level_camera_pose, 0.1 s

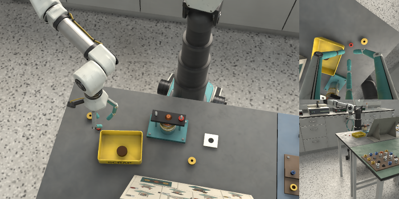R -188 1206 587, 1 100 0, 18 0 98, 33, tips 0 -23 199, 20 11 199, -20 11 199. Base. Camera 2065, -1 87 49, 100 1 0
R453802397501600500518500598033t500500500i500500500m500500500 B500500500

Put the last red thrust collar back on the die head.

R448813397500600499518500598034
